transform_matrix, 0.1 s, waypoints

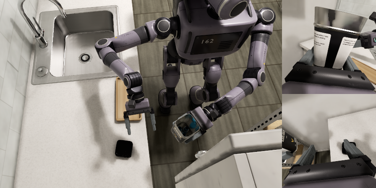R 535 -405 161, 81 7 -59, 5 -100 -6, 94. L 566 -244 165, 42 -90 -12, -90 -43 6, 78. Camera 799 -415 1063, -43 2 -90, 10 99 -2
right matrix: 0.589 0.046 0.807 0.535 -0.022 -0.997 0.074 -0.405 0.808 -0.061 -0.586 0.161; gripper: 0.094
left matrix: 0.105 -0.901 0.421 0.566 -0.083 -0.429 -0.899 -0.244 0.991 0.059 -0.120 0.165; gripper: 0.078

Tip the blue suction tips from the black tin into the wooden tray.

right matrix: 0.515 0.137 0.846 0.525 0.010 -0.988 0.154 -0.377 0.857 -0.070 -0.510 0.182
left matrix: 0.103 -0.903 0.417 0.566 -0.083 -0.426 -0.901 -0.243 0.991 0.058 -0.119 0.165; gripper: 0.068
